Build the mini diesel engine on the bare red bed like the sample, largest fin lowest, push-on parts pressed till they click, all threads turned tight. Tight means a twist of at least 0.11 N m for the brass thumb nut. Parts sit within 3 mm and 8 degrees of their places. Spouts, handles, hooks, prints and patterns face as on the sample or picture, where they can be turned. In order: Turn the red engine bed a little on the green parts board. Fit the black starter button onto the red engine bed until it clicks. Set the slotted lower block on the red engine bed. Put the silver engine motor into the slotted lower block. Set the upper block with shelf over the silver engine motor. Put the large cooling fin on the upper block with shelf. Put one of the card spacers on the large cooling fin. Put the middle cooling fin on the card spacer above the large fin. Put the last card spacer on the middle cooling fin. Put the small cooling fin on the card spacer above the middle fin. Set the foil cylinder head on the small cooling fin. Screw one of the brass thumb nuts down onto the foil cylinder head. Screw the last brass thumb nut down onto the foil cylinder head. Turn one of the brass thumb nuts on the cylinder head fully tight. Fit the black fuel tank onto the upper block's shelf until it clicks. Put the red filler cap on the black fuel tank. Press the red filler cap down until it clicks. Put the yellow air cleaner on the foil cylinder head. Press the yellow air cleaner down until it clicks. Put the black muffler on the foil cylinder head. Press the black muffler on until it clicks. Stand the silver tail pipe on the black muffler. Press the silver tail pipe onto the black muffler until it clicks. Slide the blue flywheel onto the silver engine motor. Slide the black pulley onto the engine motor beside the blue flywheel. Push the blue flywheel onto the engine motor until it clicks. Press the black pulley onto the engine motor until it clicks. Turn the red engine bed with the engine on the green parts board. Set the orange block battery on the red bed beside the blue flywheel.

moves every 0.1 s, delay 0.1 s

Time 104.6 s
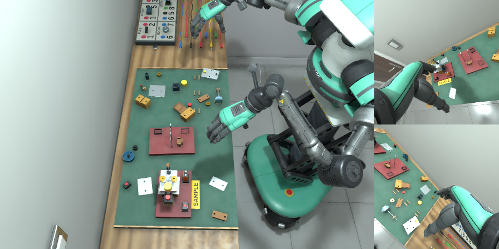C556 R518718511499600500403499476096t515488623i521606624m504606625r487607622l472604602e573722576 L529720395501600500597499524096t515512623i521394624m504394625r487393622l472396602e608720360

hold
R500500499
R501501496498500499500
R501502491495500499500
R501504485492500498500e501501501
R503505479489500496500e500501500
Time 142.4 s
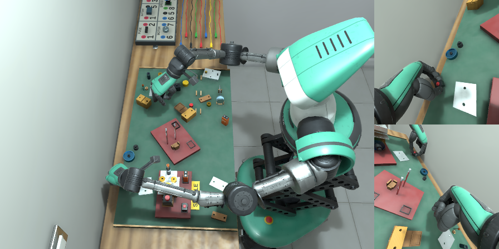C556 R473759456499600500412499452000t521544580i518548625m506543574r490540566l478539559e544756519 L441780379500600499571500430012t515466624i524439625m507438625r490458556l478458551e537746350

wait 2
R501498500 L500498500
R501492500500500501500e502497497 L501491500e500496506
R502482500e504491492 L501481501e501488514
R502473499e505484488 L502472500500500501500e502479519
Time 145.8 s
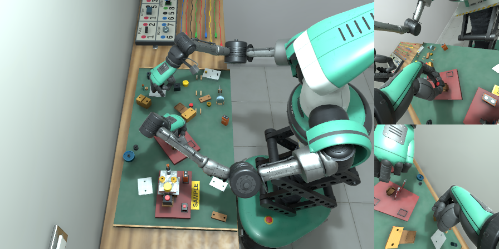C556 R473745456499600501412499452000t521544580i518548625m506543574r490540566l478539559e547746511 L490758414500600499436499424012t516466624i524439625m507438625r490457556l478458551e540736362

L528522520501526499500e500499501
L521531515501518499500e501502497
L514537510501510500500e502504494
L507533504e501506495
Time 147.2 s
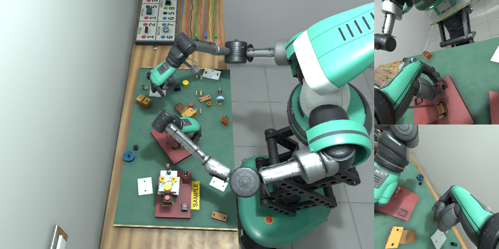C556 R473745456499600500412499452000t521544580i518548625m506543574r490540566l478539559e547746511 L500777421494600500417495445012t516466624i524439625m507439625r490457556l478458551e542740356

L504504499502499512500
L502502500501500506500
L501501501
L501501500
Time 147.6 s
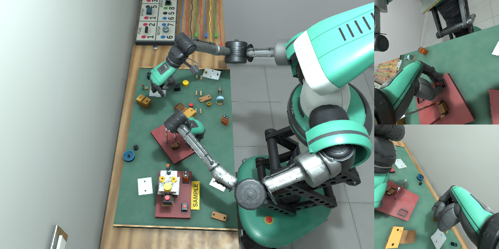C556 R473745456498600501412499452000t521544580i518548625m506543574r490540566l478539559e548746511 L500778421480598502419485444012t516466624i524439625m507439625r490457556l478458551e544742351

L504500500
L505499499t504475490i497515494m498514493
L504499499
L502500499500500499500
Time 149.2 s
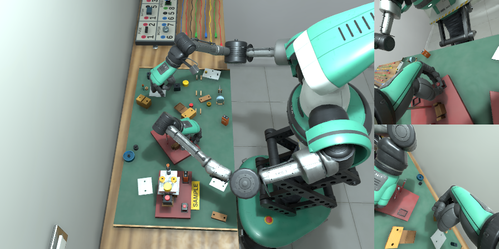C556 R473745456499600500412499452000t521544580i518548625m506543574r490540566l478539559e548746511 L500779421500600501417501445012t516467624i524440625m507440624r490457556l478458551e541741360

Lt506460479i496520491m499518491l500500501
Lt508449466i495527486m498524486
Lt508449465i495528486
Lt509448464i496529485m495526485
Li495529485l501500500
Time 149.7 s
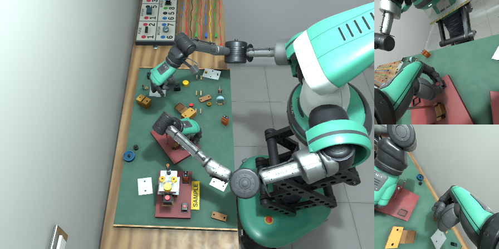C556 R473745456499600500412499452000t521544580i518548625m506543574r490540566l478539559e547746511 L500779421500600501417500445011t516466624i524440625m507440624r490457556l478458551e541741360

Lm498526485
L501500500
L500501500
L500502500
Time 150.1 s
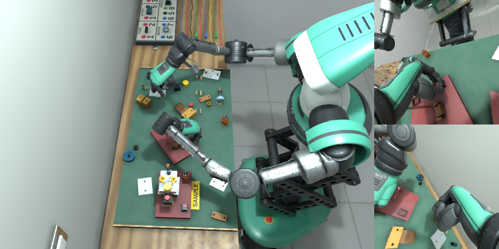C556 R473745456499600500412499452000t521544580i518548625m506543574r490540566l478539559e547746511 L500779421500600500417500445011t516466624i523440625m506440624r490457556l478458551e541741360

L500503499
L500504499499499499500
L500505499
L500506499
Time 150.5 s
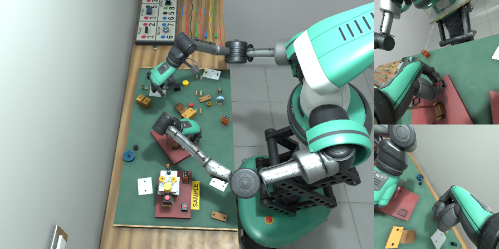C556 R473745456498600500412499452000t521544580i518548625m506543574r490540566l478539559e548746511 L500779421501600500417501444011t516466624i523440625m506440624r490457556l478458551e541741360

L500506498
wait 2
L500508499
L499510498
L499512498
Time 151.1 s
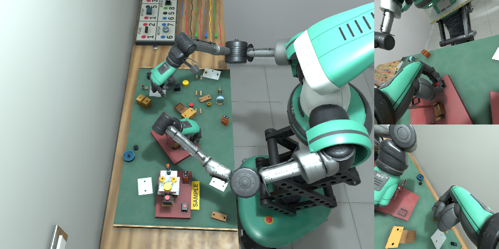C556 R473745456498600500412499452000t521544580i518548625m506543574r490540566l478539559e548746511 L500780421501600500417501444011t516466624i523440625m506440624r490457556l478458551e541741361

L499513498499500499500t508448463
hold
L499513498
hold
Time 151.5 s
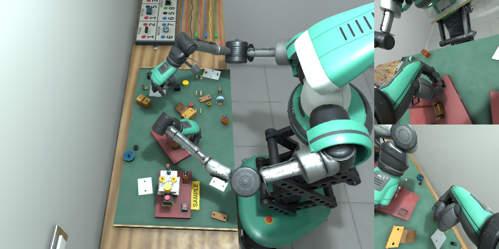C556 R473745456498600500412499452000t521544580i518548625m506543574r490540566l478539559e548746511 L500780421501600500417501444011t516466624i523440625m506440624r490457556l478458551e541741361

hold
L499510498500500500500
L500507499
L500504499
L501502499
L501499499500500501500
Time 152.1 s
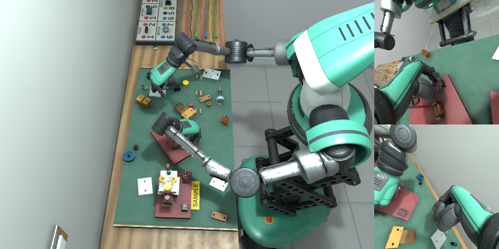C556 R473745456498600500412499452000t521544580i518548625m506543574r490540566l478539559e547746511 L500780421501600500417501444011t516466624i523440625m506440624r490457556l478458551e541741361

L501497499
L501497499e500496497
hold
hold
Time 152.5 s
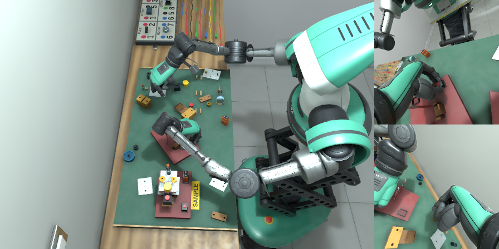C556 R473745456499600500412499452000t521544580i518548625m506543574r490540566l478539559e547746511 L500780421501600500417501444011t516466624i523440625m506440624r490457556l478458551e541740360

hold
L501499500
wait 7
Lt508449465i495527486m499525485
Lt503472488i498514495m500513494
L501497499t500501500i499500500m500501500
Li499499500m500499500
L501497499t500501500i500498500m499498500
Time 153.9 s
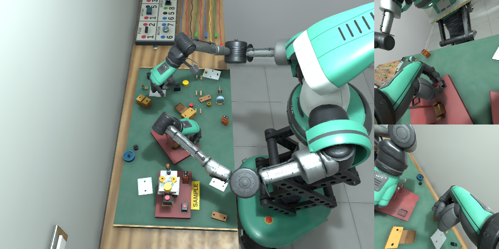C556 R473745456499600500412499452000t521544580i518548625m506543574r490540566l478539559e548746511 L500779421501600500417501444015t516468624i523439625m506439625r490457556l478458551e541740360

Lt500500499i500498499m500498499
Lt500502499i500497499m500497499
Lt500507499i500494500m500494500r500502504l500501503
Lt500506500r500501504
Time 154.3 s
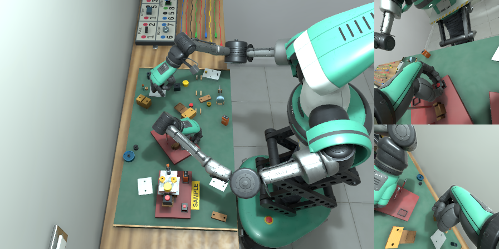C556 R473745456498600501412499452000t521544580i518548625m506543574r490540566l478539559e548746511 L501779421500600500417500444020t516470624i523436625m506436624r490457556l478458551e541740360

Lt500503501i500498501m500498501r500503505l501502506
Lr500502504l501501504
Lr500502503l500500503
Lr500500502l500500502
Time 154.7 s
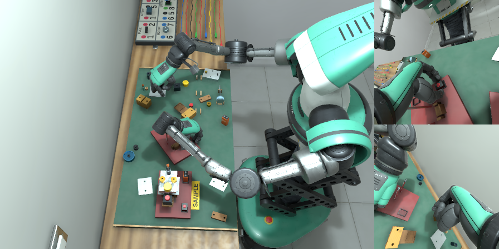C556 R473745456499600501412499452000t521544580i518548625m506543574r490540566l478539559e548746511 L501779421500600500417500444027t515475624i523432626m506433625r490460563l479460557e541740360

Lr500500502
hold
Lr500500502l500500501
Lr500499501
Lr500499501
L500499500l501501500
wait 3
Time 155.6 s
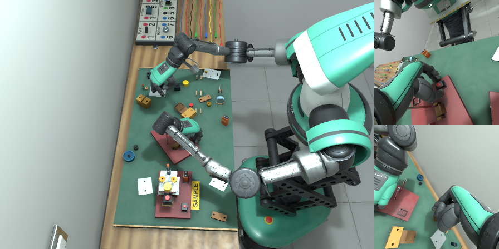C556 R473745456499600501412499452000t521544580i518548625m506543574r490540566l478539559e548746511 L500779421500600500417500444027t515474625i523432626m506433625r490460566l479461559e541740360

Rt500500510i499510503m500500506
Rt498490532i500530505m499506525
Rt496464543i502541503m498530545
Rt495446531i504543498m501554542l501500500
Rt497457513i503531495m504553525
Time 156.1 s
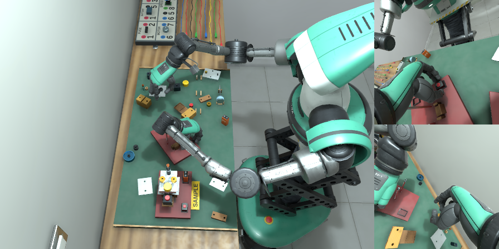C556 R473745456499600501412499452051t517513624i519589628m506570619r490540566l478539559e548746511 L500779421500600500417500444027t515474625i523432626m506433625r490460566l479461559e541740360

Rt498476499i503517496m500533505
Rt499491498i503506498m500515500
hold
hold
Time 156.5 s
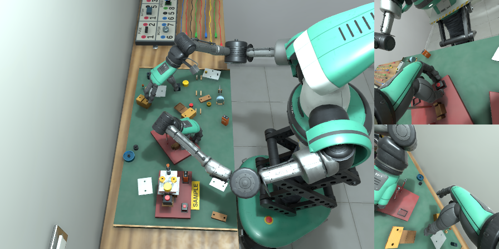C556 R473745456499600501412499452096t515488623i523603625m507605626r490540566l478539559e548746511 L500779421500600500417500444027t515474625i523432626m506433625r490460566l479461559e541740360

Ri501503499
R499501501499501499500t500503501i501499500m500497500 L501498500
R495504505498503499500t500508501i500493500m500492499 L501490500
R490508510497507499500t500511501i500490500m500489500 L502482500500499500500
R485511514494515498500t500512500i500492499m500488500 L507477499500493500500
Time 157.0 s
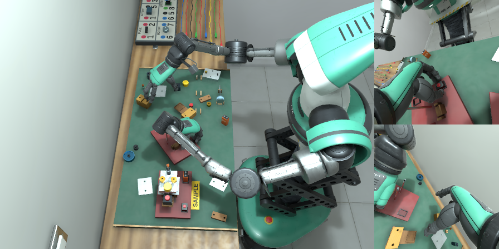C556 R471746457500600499411499455090t515494624i523597627m506600625r490540566l478539559e548746511 L501776421500600500417500444027t515474625i523432626m506433625r490460566l479461559e541739359

R483513517491521497500t500510500i500492499m500489500 L513477497500486500500
R483514517489525497500t501518501i500493501m500490500r500500499l501500499 L517482495500479500500
R483514517488525498500t500503500i500499500m500499500r501500500l501500500 L518488495500473500500
R483513517488525499500t500511500i500494500m500495500 L518491495501470500500e519505462
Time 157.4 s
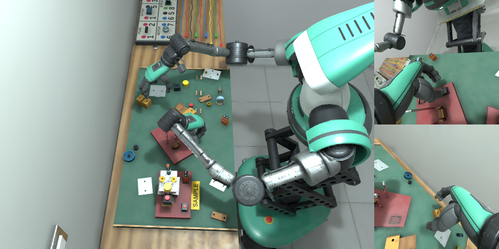C556 R465752463502599485401499483062t515510625i523587626m506587625r490540566l479539559e550750512 L506768419500600500432500427027t515474625i523432626m506433625r490460566l479461559e545740348

R484514517489525500500t500495499i500500499m500501500r500500501l500500501 L518492495501470499500e520502462
R485515517489526501500 L519492495501470499500
R485516516489526502500 L519494496500470499500
R485515516489525504500t500497500 L518493496500469500500
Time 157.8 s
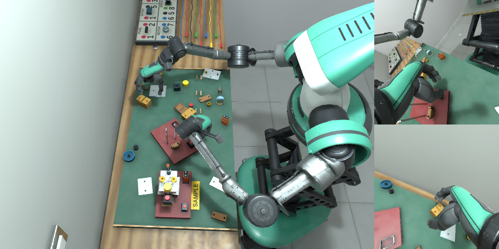C556 R458758470494595470402500519064t515508624i523587625m506587625r490540566l479539560e552755512 L513765417500600500468500405027t515474625i523432626m506433625r490460566l479461559e554741333

R486517515489524504500 L519494496500469500500
R487521514491521504500 L519494495501470500500
R488523513494516504500 L519494495501470499500
R492522508497509502500 L520494495500470499500
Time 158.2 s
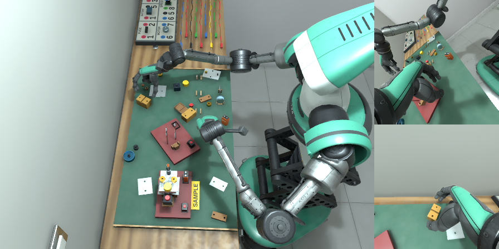C556 R451765475478589461413500549066t515506624i523587625m506587625r490540567l479539560e556761511 L521763416500600500511500401027t515474625i523432626m506433625r490460566l479461559e563739323

R497518503 L520494496500472500500
R500510500 L519494496500478500500
L517495496500486499500
R500499501500500501500 L510496498500494499500
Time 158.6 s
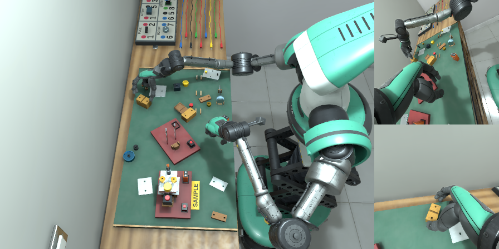C556 R450772477475588461416500554066t515506624i523587625m506587625r490540567l479539560e557763511 L529760414500600500545500411027t515474625i523432626m506433625r490460566l479461559e569736317

L504498499500498500500
L500500500
hold
hold
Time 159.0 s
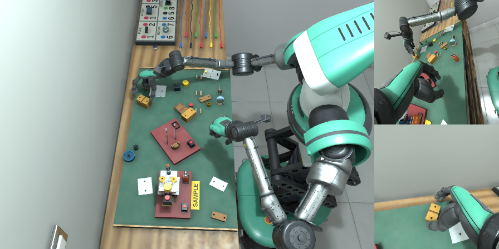C556 R449772477474588461416499554066t515506624i523587625m506587625r490540567l479539560e557763511 L530760413500600500548500412027t515474625i523432626m506433625r490460566l479461559e570736317

hold
R500504499
R500510499
R501514500
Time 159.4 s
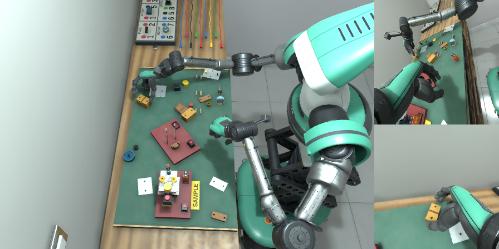C556 R449773477474588461416499554066t515506624i523587625m506587625r490540567l479539560e557764511 L530760413500600500548499412027t515474625i523432626m506433625r490460566l479461559e570736317

R501514500
R500513500
R500511500
R500507500e501499502
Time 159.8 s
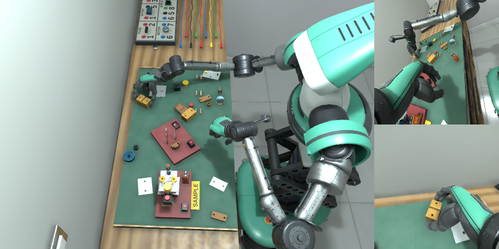C556 R449779477474588461416499554066t515506624i523587625m506587625r490540567l479539560e559766511 L530760413500600500548499412027t515474625i523432626m506433625r490460566l479461559e570736317

hold
hold
hold
R501500500501500500500
hold
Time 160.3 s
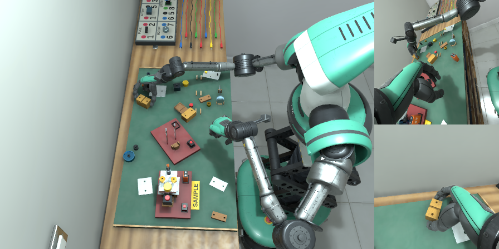C556 R449780477474588461416499554066t515506624i523587625m506587625r490540567l479539560e559766511 L530760413500600500548499412027t515474625i523432626m506433625r490460566l479461559e570736317

Rt500505500i500494500m500495500
R500499500
Rt500505500i500494500m500495500
Rt500505500i500495500m500495500
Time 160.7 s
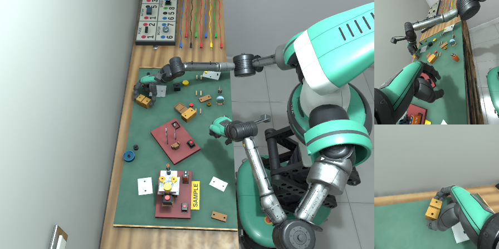C556 R450780477474589461416499554058t515510624i523582625m506583625r490540567l479539560e559766511 L530760413500600500548499412027t515474625i523432626m506433625r490460566l479461559e570735317

Ri500495500m500495500
Rt500499500i500500501m500495500
Rt500503500i500499500m500499500r500500499
Rt500510499i500497499m500498499r500500498l500500498
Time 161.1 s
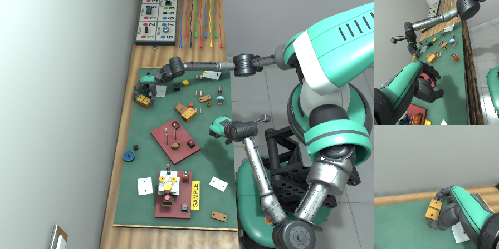C556 R450779477474589461416499554054t515510624i524580626m506579626r490540566l479539560e559766511 L530760413500600500548499412027t515474625i523432626m506433625r490460566l479461559e570735317

Rt501516498i500493499m500495498r500500497l501500497
Rt501515498r500500497
Rt501515499i499491500m500492499r500500497l501501497
Rr500500497
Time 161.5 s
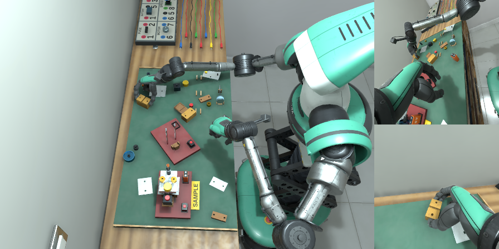C556 R449779477474589461416499554052t515513624i524580625m507580625r490540563l479539557e559766511 L530760413500600500548499412027t515474625i523432626m506433625r490460566l479461559e570735317

Ri499491499r500500497l500500498
Rt501515498r500500497l500500498
hold
R500497500i499493499r500501497l500501498
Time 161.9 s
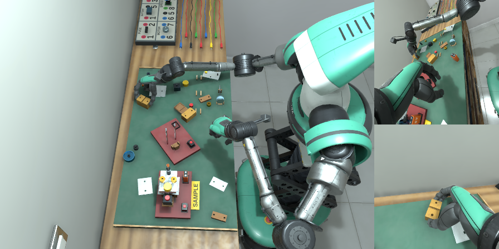C556 R450779477474589461416499554051t515513624i524579625m507579625r490540559l479540554e559766511 L530760413500600500548499412027t515474625i523432626m506433625r490460566l479461559e570735317

R500491500
R502483496
R506476490500498500500r500501498l500501498
R511471481500491500500
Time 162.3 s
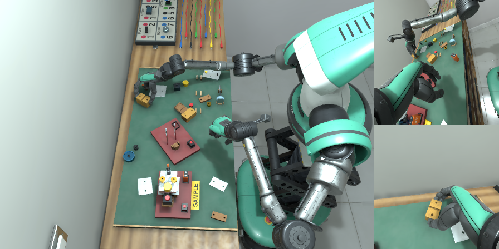C556 R450774475474589461415499553051t515513624i523579625m507579625r490541557l478541552e558764511 L530760414500600499548499412027t515474625i523432626m506433625r490460566l479461559e570736317

R516469472500481500500
R520470466500474499500i500492499r499502499
R521471463500471499500
R521472461499469499500
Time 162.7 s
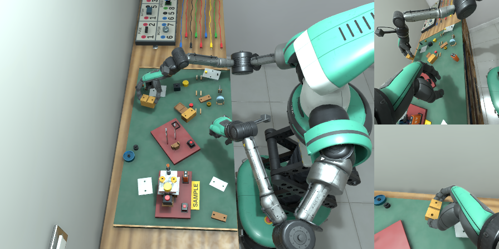C556 R458762462488589455403499524051t515513624i524579625m507579625r490543556l478542551e555761511 L530760414500600499548499412027t515474625i523432626m506433625r490460566l479461559e570735317

R521473461499469500500
R521474461499469500500
R522474460500469500500
R522474459500469500500
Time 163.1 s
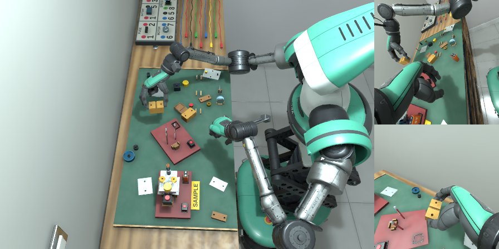C556 R468751446509589454402499480051t515513624i524579625m507579625r490543556l478542551e550755506 L530760414500600499548499412027t515474625i523432626m506433625r490460566l479461559e570736317

R522476458500469499500
R521480460500474499500e487480483
R520486465499483500500e491484492
R515496475499492500500e497494497
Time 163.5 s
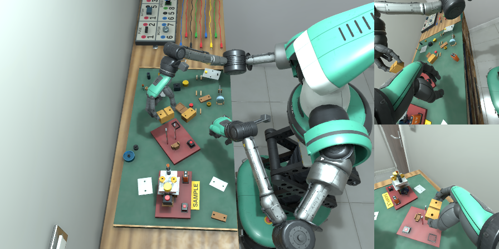C556 R477743429524589461415499447051t515513624i524579625m507579625r490543556l478542551e545748499 L530760413500600500548499412027t515474625i523432626m506433625r490460566l479461559e570736317

R509505486
R504509495
R501506499
hold
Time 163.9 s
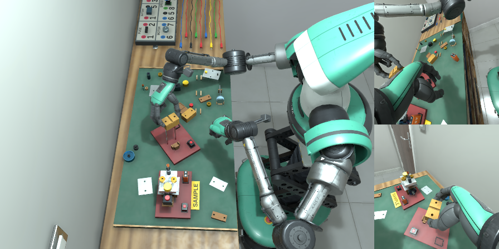C556 R479745426525588461417499445051t515513624i524579625m507579625r490543556l478542551e545749499 L530760414500600500548499412027t515474625i523432626m506433625r490460566l479461559e570736317

hold
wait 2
R500501500
R499503500500501500500
R499504500
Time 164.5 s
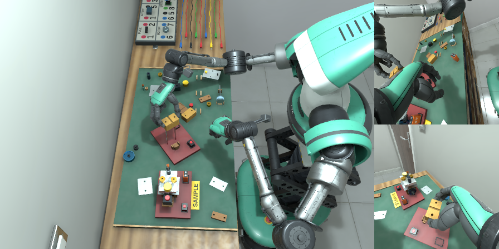C556 R479746426525588460416499445051t515513624i524579625m507579625r490543556l478542551e546749499 L530760413500600500548499412027t515474625i523432626m506433625r490460566l479461559e570736317

R500504500
R500505500t502516498m499493498
R500505500
R500505500
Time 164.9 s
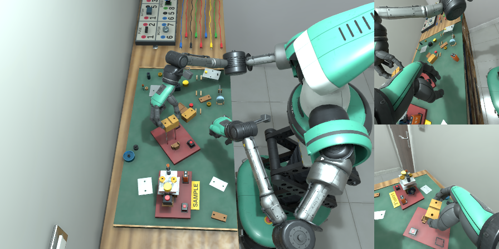C556 R479748425525588460416499446051t516513624i524579625m506579625r490543556l478542551e546750499 L530760413500600500548499412027t515474625i523432626m506433625r490460566l479461559e570736317

R501505500
R501506500
R500506500
R500505500
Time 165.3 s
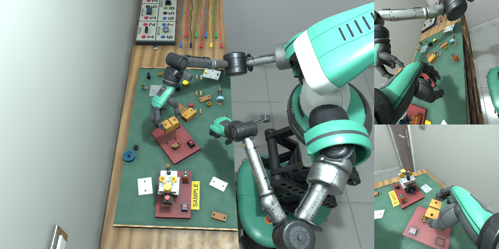C556 R479750426525588460416499446051t516513624i524579625m506579625r490543556l478542551e547752499 L530760413500600500548499412027t515474625i523432626m506433625r490460566l479461559e570736317

R500505500
R500504500
hold
hold
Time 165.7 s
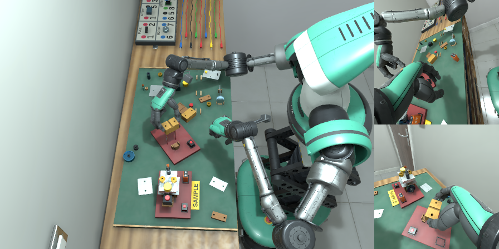C556 R479752426525588460416499446051t516513624i524579625m506579625r490543556l478542551e547753500 L530760413500600500548499412027t515474625i523432626m506433625r490460566l479461559e570736317

hold
R500507500
R500516500
R501523500
R501525500
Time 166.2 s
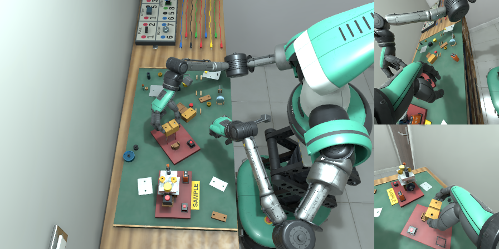C556 R479757426525588460416499446051t516513624i524579625m506579625r490543556l478542551e549755500 L530760413500600500548499412027t515474625i523432626m506433625r490460566l479461559e570736317

R500527500t500516498
R500527500
R500526500
R501526500
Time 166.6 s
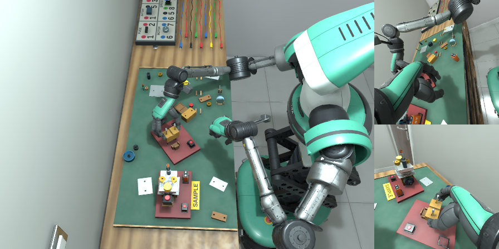C556 R479768426525588460416499446051t515513624i524579625m506579625r490543556l478542551e552760501 L530760413500600500548499412027t515474625i523432626m506433625r490460566l479461559e570736317

R500521500
R500516500
R500508500
hold
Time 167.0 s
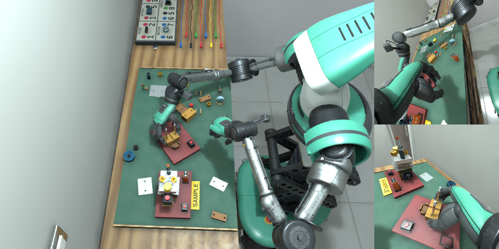C556 R479775426525588460416499446051t515513624i524579625m506579625r490543556l478542551e554763501 L530760413500600500548499412027t515474625i523432626m506433625r490460566l479461559e570736317

hold
Rt501512499i499494499m500495499
Rt500504500i500498500m500498500
Rt500499500i500501500m500501500
Rt500499500i500501500m500501500
Rt500498500i500502500m500502500
Rt500498500i500502500m500502500
Rt500496500i500506500m500505500r500499501l500499501
Rt500497500i500505500r500499502
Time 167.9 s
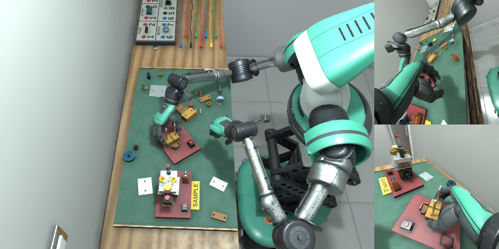C556 R479775426525588460416499446057t515509625i524581625m506582625r490543556l478542551e554763501 L530760413500600500548499412027t515474625i523432626m506433625r490460566l479461559e570736317

Rt500499500r500498506l501498505
Rr500499504l501499504
Rr500499506
Rr500499505l500500502
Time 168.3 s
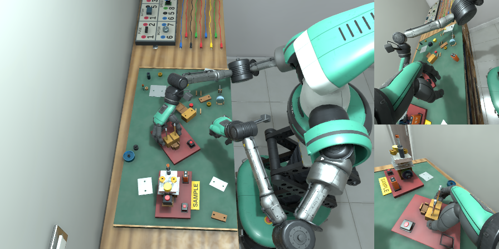C556 R479775426525588460416499446063t515507625i524586625m506585625r490541561l478540555e554763501 L530760413500600500548499412027t515474625i523432626m506433625r490460566l479461559e570736317

hold
Rr500500502l500500502
Rr500500501
Rl501500502
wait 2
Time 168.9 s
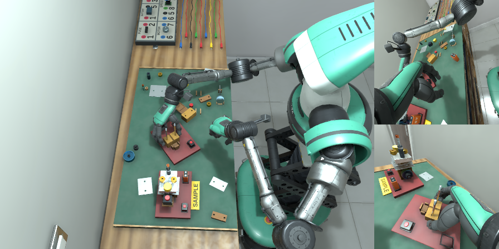C556 R479775426525588460416499446063t515508625i524586625m506585625r490540566l479539559e554763501 L530760413500600500548499412027t515474625i523432626m506433625r490460566l479461559e570736317

Rl500500501 Lt499503501i500495501m500504498
Lt499515502i498482502m499516486
Lt500528500i496470500m499521469
Lt500532498i493469497m500518459
Lt501524497i494480496m501507466
